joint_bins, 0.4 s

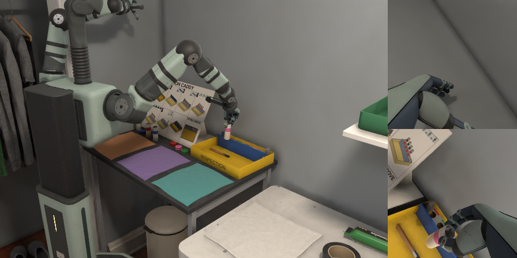R joints 155 35 -21 105 -9 -13 -31, 505 -402 156, -1 17 -99, 100 -3 -1, 18, tips 13 25 104, 20 54 105, 6 56 105, -8 36 47. L joints 169 2 51 77 76 8 9, 546 137 630, 79 18 -58, -44 -49 -75, 80, tips 12 7 104, 18 -85 106, 3 -86 105, -11 -86 102. Torso joints 732. Base. Camera -872 -1075 757, 79 49 -38, 53 -85 0

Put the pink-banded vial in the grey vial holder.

108 146 126 76 119 96 123 9 128 128 128 129 129 128 128 128 128 128 128 128 128 128 128 128 128 128 128 252 128 128 128 128 128 128 128 128 128 128 128 128 128 128 128 128
